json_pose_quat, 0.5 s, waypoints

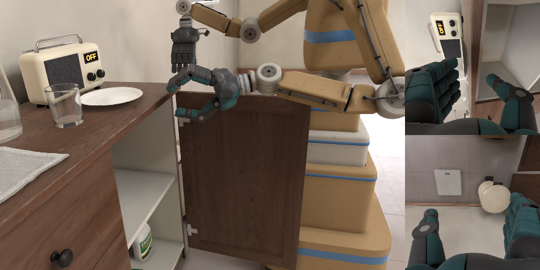R 661 -241 772, -1 0 -100, 0 100 0, 156, tips 0 -96 181, 43 93 184, 14 93 184, -14 93 184, -43 93 184. L 476 413 807, 95 26 -16, -16 -3 -99, 62, tips 0 45 180, 43 -42 184, 14 -42 184, -14 -42 184, -43 -42 184. Camera 154 1272 1080, 26 -88 -40, -96 -27 -5
{"right": {"position": [0.661, -0.241, 0.772], "rotation": [0.005, 0.001, -1.000, -0.001], "gripper": 0.156, "thumb": [0.000, -0.096, 0.181], "index": [0.043, 0.093, 0.184], "middle": [0.014, 0.093, 0.184], "ring": [-0.014, 0.093, 0.184], "little": [-0.043, 0.093, 0.184]}, "left": {"position": [0.476, 0.413, 0.807], "rotation": [0.519, -0.602, 0.466, -0.388], "gripper": 0.062, "thumb": [0.000, 0.045, 0.180], "index": [0.043, -0.042, 0.184], "middle": [0.014, -0.042, 0.184], "ring": [-0.014, -0.042, 0.184], "little": [-0.043, -0.042, 0.184]}}

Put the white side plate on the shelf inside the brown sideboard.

{"left": {"position": [0.584, 0.442, 0.797], "rotation": [0.520, -0.603, 0.466, -0.385], "thumb": [0.000, 0.046, 0.180]}}
